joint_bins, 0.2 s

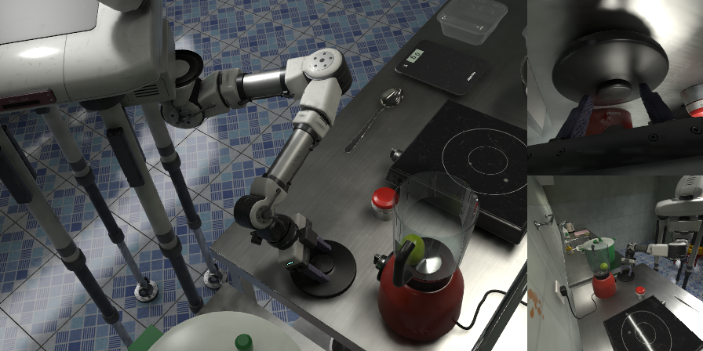R joints 9 105 96 124 112 95 60, 505 -405 42, 57 -12 -81, 22 98 1, 67. Torso joints 628. Camera 433 -1095 1167, -2 65 -76, 99 -10 -12

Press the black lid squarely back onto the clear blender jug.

128 128 128 128 128 128 128 77 128
